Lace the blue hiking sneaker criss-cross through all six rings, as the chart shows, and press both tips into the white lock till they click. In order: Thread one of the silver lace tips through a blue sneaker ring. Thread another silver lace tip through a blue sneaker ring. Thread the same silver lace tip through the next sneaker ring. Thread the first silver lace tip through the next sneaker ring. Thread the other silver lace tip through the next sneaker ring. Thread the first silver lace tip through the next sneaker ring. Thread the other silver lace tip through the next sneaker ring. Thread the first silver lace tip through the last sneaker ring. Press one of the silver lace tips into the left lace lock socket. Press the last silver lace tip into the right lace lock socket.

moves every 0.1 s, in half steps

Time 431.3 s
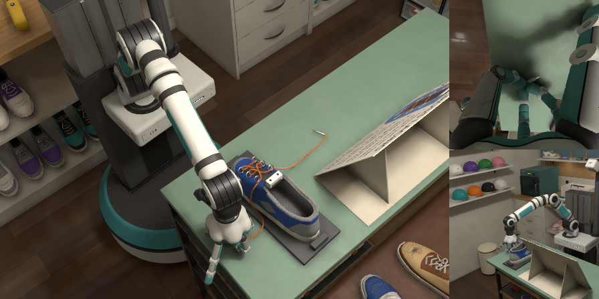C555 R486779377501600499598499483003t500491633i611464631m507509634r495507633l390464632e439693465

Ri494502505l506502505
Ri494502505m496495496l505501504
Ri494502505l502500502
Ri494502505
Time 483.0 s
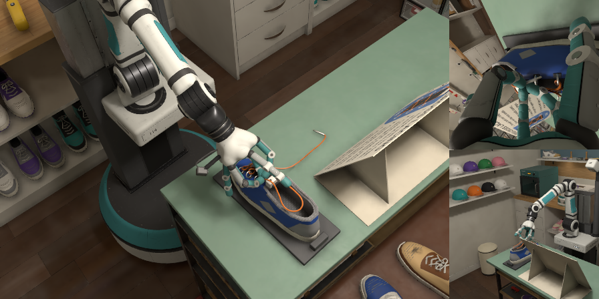C555 R507748402554575462549509587002t500492633i601467638m507509634r494505633l399467638e417676507

R496506500513504513500
R496504498509504510500
hold
hold
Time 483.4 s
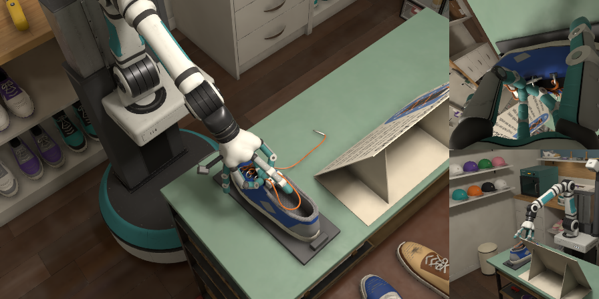C555 R507749402548581466550506586002t500492633i601467638m505509634r494505633l399467638e419676504

hold
Rm498495497r503499498
Rt500503497i498501501l502501501
Rt500504497i497501502m498495496r504498498l503501502
Ri496502503l504502503
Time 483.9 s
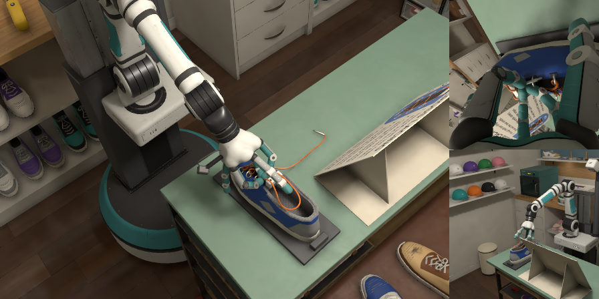C555 R507749402548581466550506586002t500492633i600467639m505509634r494505633l400467639e419676504

Ri495502503
R498500500502500500500r504498497l504502503
R498502498508500502500l504501502
R498502498514502503500i498500501
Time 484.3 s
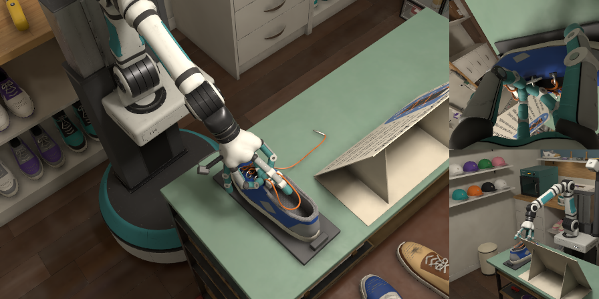C555 R507750402547582468551504586002t500492633i595469642m505509634r494505633l404469642e420676503

R498502498512502503500
Rt500504497
Rt500501498i504499497m499496497r502500498l495498498
Rt500497499i513496492m501500498r500504499l487496492
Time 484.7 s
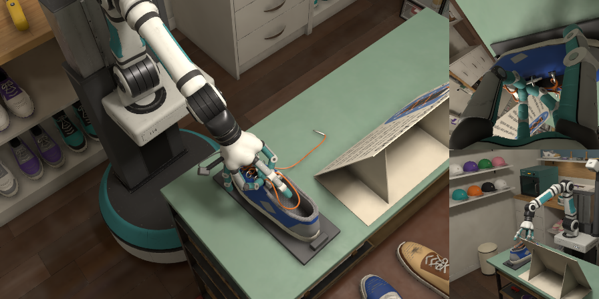C555 R507750402545585472551500586002t500492633i594469642m505509634r494505633l405469642e421676501

Rt500494500i513496491m503502499r498506500l485495490
Rt500494500i512496491r498506501l487496489
Rm503502500r498506501
Ri508498492m503501500r498505501
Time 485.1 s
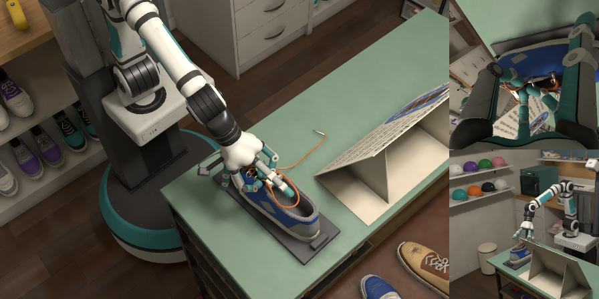C555 R507750402546585472551500586011t500486633i606465635m506511632r492510632l390464631e421676501

Rm503501500r498504501
Rm504500501
Ri504499496r499502501
R500500500i504498496r499501501
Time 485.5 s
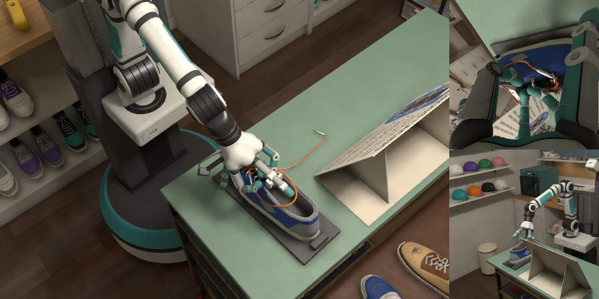C555 R507750402546585472551500586014t500485632i609465632m507512632r491514632l388464629e421676501

Rm504500502r499500501
Rm504500502
Rr499499501
R498500500m504500502
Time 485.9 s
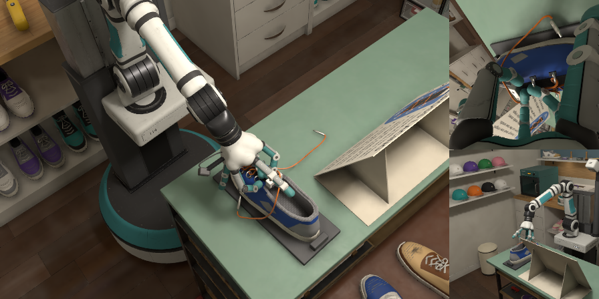C555 R507750402546585472551500586014t500485632i611464631m508512632r492514633l388464629e421676501

Rr499498501
Rm504500502
hold
hold
